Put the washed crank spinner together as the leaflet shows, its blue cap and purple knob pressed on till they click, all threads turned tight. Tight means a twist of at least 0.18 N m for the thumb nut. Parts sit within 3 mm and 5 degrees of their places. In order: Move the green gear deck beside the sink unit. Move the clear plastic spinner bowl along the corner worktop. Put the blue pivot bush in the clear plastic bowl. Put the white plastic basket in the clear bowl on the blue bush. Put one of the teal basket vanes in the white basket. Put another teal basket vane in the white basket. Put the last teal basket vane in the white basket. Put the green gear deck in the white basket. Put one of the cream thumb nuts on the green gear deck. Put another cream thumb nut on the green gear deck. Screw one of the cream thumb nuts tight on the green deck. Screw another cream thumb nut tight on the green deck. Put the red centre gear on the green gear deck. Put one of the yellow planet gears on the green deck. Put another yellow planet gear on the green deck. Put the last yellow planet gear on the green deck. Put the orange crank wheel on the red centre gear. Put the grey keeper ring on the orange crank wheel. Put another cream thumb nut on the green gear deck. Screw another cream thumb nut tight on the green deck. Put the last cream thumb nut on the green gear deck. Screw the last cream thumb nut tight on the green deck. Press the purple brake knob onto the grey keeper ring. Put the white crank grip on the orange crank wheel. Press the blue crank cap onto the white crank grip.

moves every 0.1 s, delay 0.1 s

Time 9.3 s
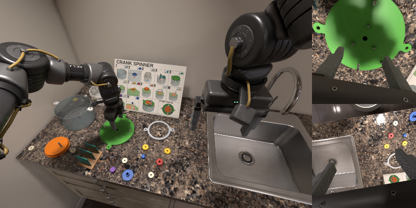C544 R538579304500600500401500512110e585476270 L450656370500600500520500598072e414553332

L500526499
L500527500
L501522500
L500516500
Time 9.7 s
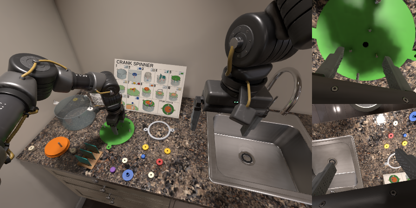C544 R538579304500600500401500512110e585476270 L450666370500600500520500598072e416560333

L500508500
L500502500
hold
L500500499500500500460
L500500500500500500460
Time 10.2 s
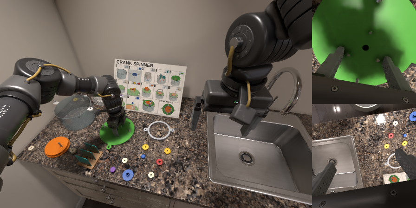C544 R538579304500600500401500512110e585476270 L450670370500600500520500598072e417564333

L500500500500500500460
L500499500500500500460
L500499499500500500490
L500499500500500500490
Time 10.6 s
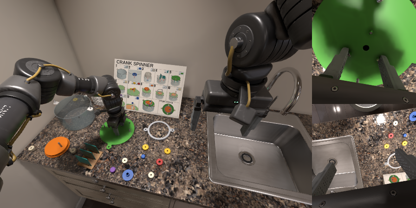C544 R538579304500600500401500512110e585476270 L450670370500600500520500598057e417564333

L500500500500500500490
hold
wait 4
R511508501500505500500e514510509 L506491496
R523518503500510500500e531521519 L515482490
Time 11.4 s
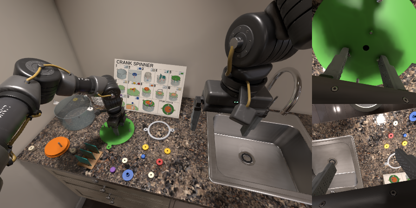C544 R538579304500600500401500512110e585476270 L450670370500600500520500598057e417564333

R539529505500517500500e544532525 L531480480
R550536507500521500500e549537523 L546484470
R555540507500523500500e553544520 L553489465
R555542507500524500500e555550515 L554493464
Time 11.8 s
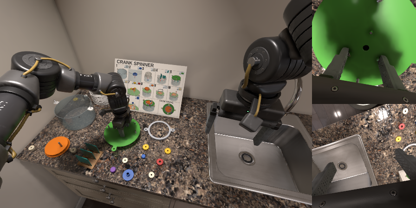C544 R552589306500600500406500534110e601487279 L462663362500600500520500598057e420559333

R553541507501524500500e554555509 L552497463e536500503
R552540507501523499500e552553501 L552499464e539502502
R553540507500523499500e547554495 L552499464e542504500
R551539507500523499500e540548490 L552500464e544506498
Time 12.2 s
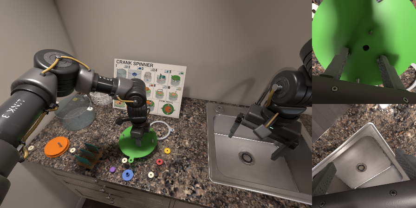C544 R575607309499600500423500564110e624510283 L484661347500600500520500598057e434559335

R543532505501519499500 L553499463e546505495
R531523504501514499500 L553499463
R515512502 L553499463
R504503501500502500500 L550501464
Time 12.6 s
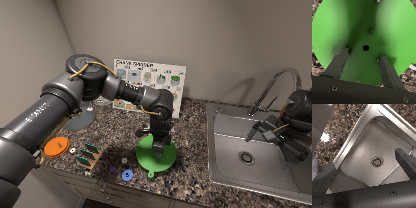C544 R593622312500600500443500582110e637526279 L507661332500600500520500598057e454562333

L550503465
L548507467e547510480
L538512474e539510481
L523515483
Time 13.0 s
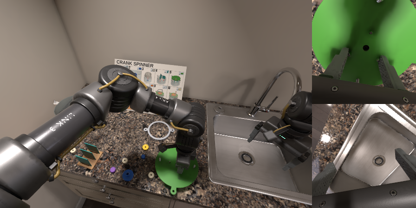C544 R594622312500600500445500583110e638526279 L529662318500600500520500598057e476566326

L511515492500500499500
L503513497
L500507500
hold
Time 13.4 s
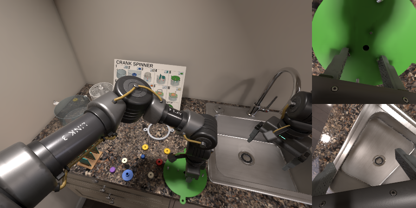C544 R594622312500600500445500583110e638527279 L535669313500600500520500598057e482571322

R500500499
hold
L500499500500500500511
hold
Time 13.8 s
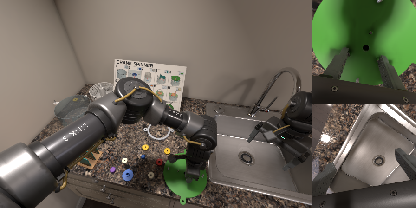C544 R594622312500600500445500583110e638527279 L535670313500600500520500598057e482572322

hold
hold
L499498500
L497487502
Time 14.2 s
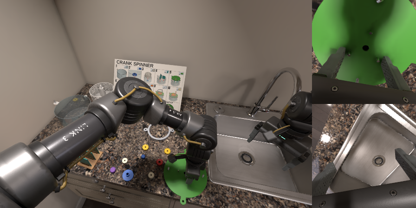C544 R594622312500600500445500583110e638527279 L535670313500600500520500598068e483571322

L490477505500498500462
L471477514500493500500
L452482523500489500500
L442486528500487500500e445486522
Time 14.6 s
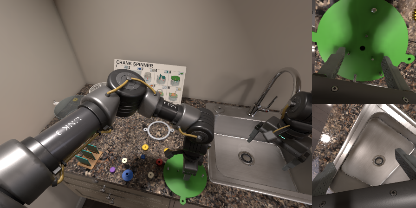C544 R594623312500600500445500583110e637527279 L529662316500600500516500599068e475567326

L439488530499487501500
L440489530499487500500
L441489529500487500500
L442488528500487501500
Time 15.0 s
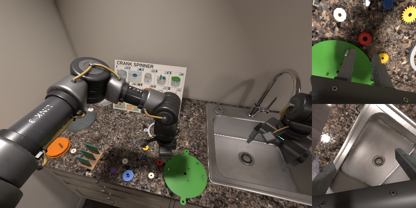C544 R594624312500600500445500583110e638527279 L505658328500600500496500600030e451563334

L441489528500487501500e443487502
L440489529500486500500e442487497
L440489529500486500500e445489493
L441488529500487500500e449489490
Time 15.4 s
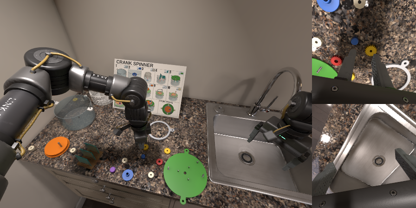C544 R594622312500600500445500583110e638526279 L480652340500600500477500597030e425556334

L441489528500487500500e452489488
Re500500500 L442489529500487500500
L442489529500487501500
L441490529500487501500
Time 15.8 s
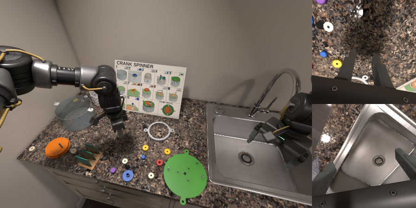C544 R594623312500600500445500583110e638527279 L455648352501600500458500591030e404553329

L441487530500487500500e472489486
L440489529500487500500
L442488529500487500500
L442488529500486501500
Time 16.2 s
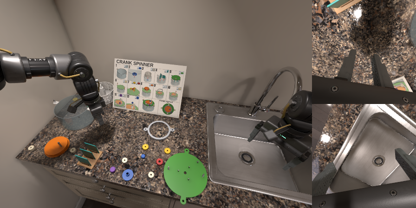C544 R594621312500600500445500583110e638526278 L429642364501600500442501581030e391548323

L444489528500487501500
L454491522501490501500
L467494516501493501500
L482497509500496500500
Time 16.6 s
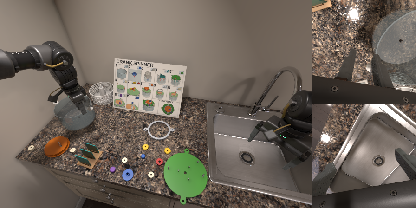C544 R594621312500600500445500583110e638526278 L406637375500600500428501569030e387548320

L494499503500498500500
L500500500
hold
hold
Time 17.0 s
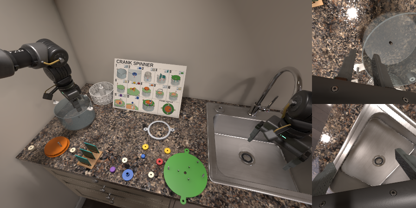C544 R594621312500600500445500583110e638526278 L401636377500600500425500567030e388548321

hold
L501514500
L501529500
L501539500e504520505
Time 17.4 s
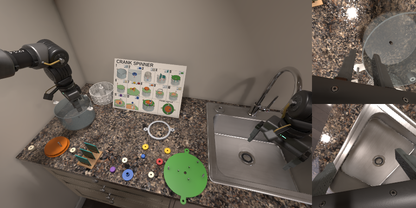C544 R594621312500600500445500583110e638526279 L402638377500600500425500567030e388549321

L501540500e506520505
L501532499
L500521499
L500509500
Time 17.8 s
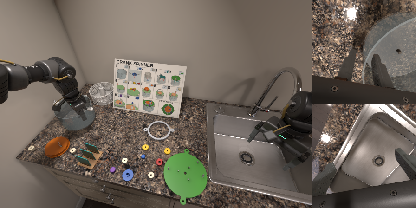C544 R594622312500600500445500583110e638526278 L402655377500600499425501567030e390558323

hold
hold
L500500500500500500470
L500500500
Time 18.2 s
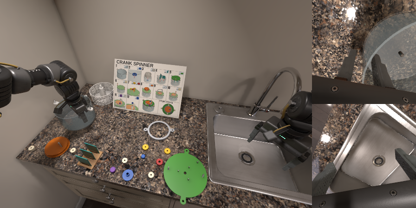C544 R594622312500600500445500583110e638526279 L402657377500600500425500567030e391560323

hold
hold
hold
hold
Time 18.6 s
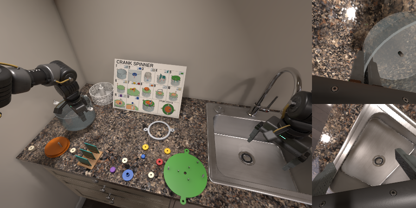C544 R594622312500600500445500583110e638526279 L402657377500600500425500566003e391560323

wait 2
L511493497500498500500
L524487494500494500500
L542488491501487501500
L558492487501483501500
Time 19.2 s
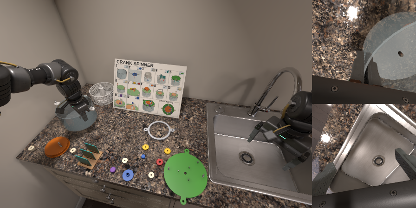C544 R594622312500600500445500583110e638526278 L407655376501600499423501563003e391559323

Re500501500 L567496485500481500500e520502510
Re500501500 L568497486500481500500e526503512
L566498485501481500500e529504513
L565498485501481500500e535497514
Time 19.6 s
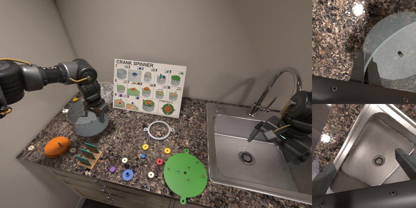C544 R594622312500600500445500583110e638526279 L432653371500600499408500540003e398560327

L557499486500483500500e536497513
L549500488500485501500e534502509
L531504492501491501500e522507506
L514508497501496501500e513505503
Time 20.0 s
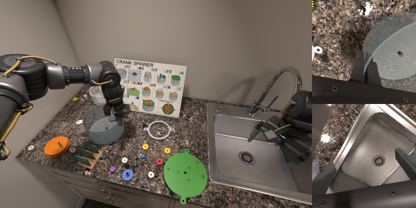C544 R594622312500600500445500583110e638527279 L457653365500600499401501515003e412560332

L502508499
hold
hold
L500498499
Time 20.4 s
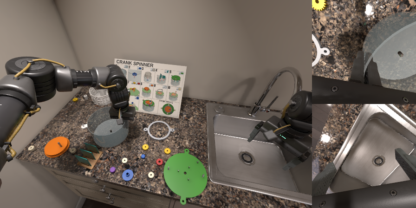C544 R594622312500600500445500583110e638526278 L461656364501600500401501512003e416562332

hold
hold
L499501500
L499504500
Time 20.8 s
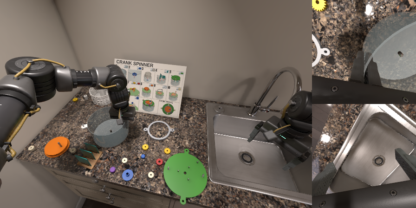C544 R594622312500600500445500583110e638526279 L461656364500600500401500512003e415562332

hold
hold
L500499500500500501500
hold
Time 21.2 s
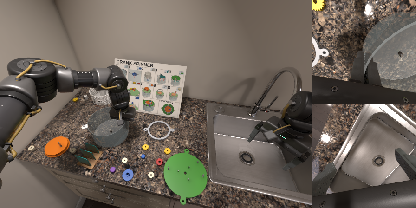C544 R594622312500600500445500583110e638526279 L461657364500600500401500512003e416563333

L500500499500500500515
hold
hold
hold
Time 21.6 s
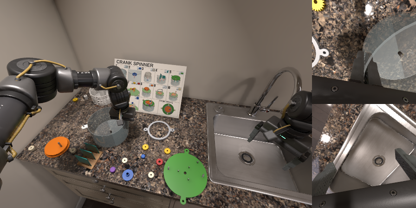C544 R594622312500600500445500583110e638526279 L461657364500600500401500512007e416563333

L500498500
L500488500
L500475500
L500459500e497467499
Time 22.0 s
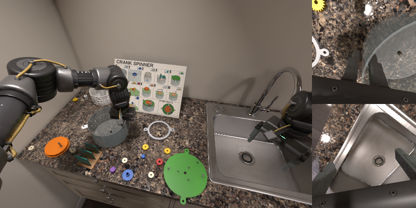C544 R594622312500600500445500583110e638526278 L461655364500600500401500512018e416562333

L500448498e496451497
L502447487499503500500e497450495
L504456473498508500512e493460493
L506479457496512501500e495472494
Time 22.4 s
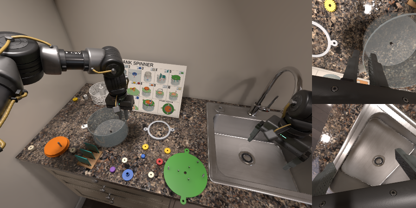C544 R594621312500600500445500583110e638526278 L461635362500600500401500513018e414544331

L507502446495515501500e499488497
L508515441495517502500
L508519441495517502500
L508521442495516502500
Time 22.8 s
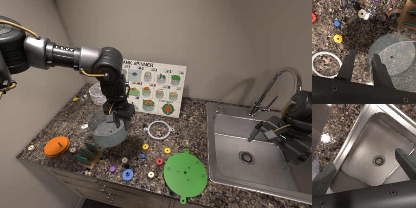C544 R594622312500600500445500583110e638526279 L465632342498600495406500533030e413538330

L508522444496516502500
L508529448496515502500e524522508
L506535457497512501500e524529507
L503535474498507501500e518530505
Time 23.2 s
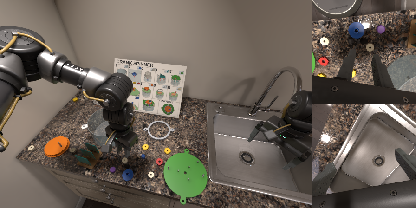C544 R594621312500600500445500583110e638526279 L468643318493599490416499554030e420545333

L502530489499503500500e510524503
L500518497e503514501
hold
L499500500500500500500
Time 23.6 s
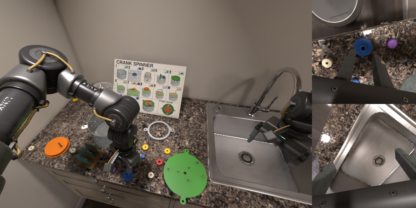C544 R594622312500600500445500583110e638527279 L469655311492599489420500560030e425556334

L500499500
L500501500
L500510500
L499520499
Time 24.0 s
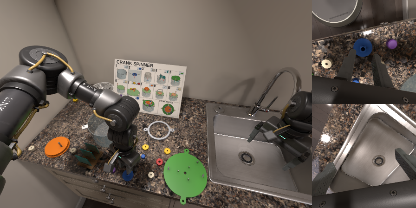C544 R594622312500600500445500583110e638527279 L469655311491599489420500560030e425556335

L499525499
L500524499
L500520499
L500515500
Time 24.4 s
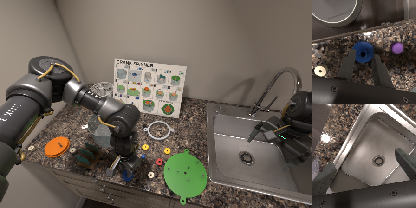C544 R594622312500600500445500583110e638527279 L469665311491599489420500560030e426564334

L499508500
hold
L500500500
L500500500500500500470
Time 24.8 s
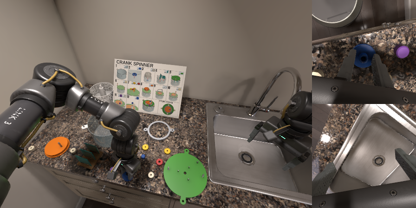C544 R594622312500600500445500583110e638527279 L469669311491599489420500560030e426568334

hold
hold
hold
hold
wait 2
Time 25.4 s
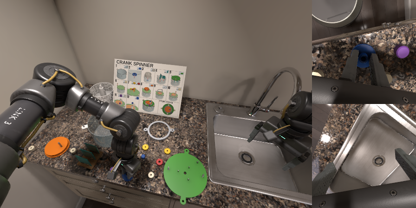C544 R594622312500600500445500583110e638527279 L469669311491599489420500560015e426568334

hold
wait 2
L492489502
L480478505500499500500
Re500501500 L463471508e459471495
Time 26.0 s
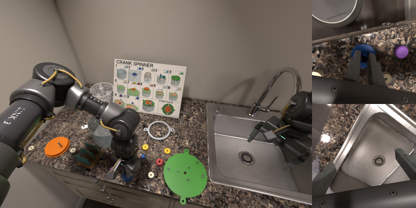C544 R594622312500600500445500583110e638527279 L468667311491599489420500560014e425566334

Re500502500 L449469510500498500500e445467488
L442468512500497500500e437467481
L440469513
L440469514499498500500
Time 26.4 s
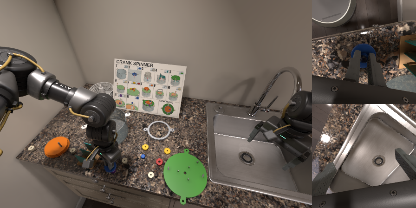C544 R594622312500600500445500583110e638527279 L448654315492599489418500557014e403553329

L440470513499498501500
L441470513500497501500
L443471513e454482460
L452476511500498500500e468487467
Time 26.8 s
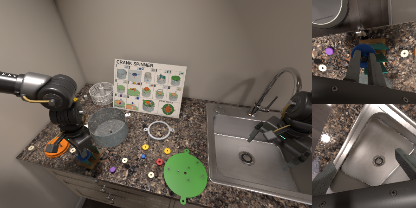C544 R594622312500600500445500583110e638527279 L423642321493599488416500555014e377544313

L465483508e478492476
L482491505500499501500
hold
hold
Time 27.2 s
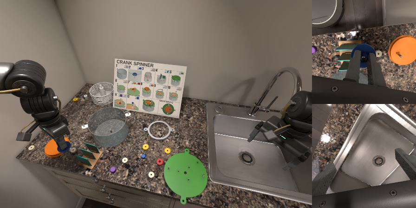C544 R594622312500600500445500583110e639527279 L408634324493599488415501553014e367540302

hold
hold
B500500496
L499500500 B500500488
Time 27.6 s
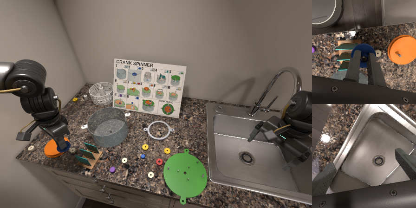C544 R594622312500600500445500583110e638527279 L408634324493599488415500553014e367540302

B500500479
B500500471
L503499500 B500500463
R502500499 B500500455
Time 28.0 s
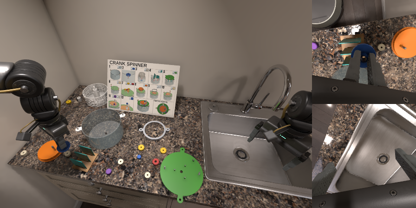C544 R594622312500600500445500583110e639527279 L408634324493599488415500553014e367540302

L501500500 B500500449
B500500443
B500500438
R501500499500501500500 B500500432
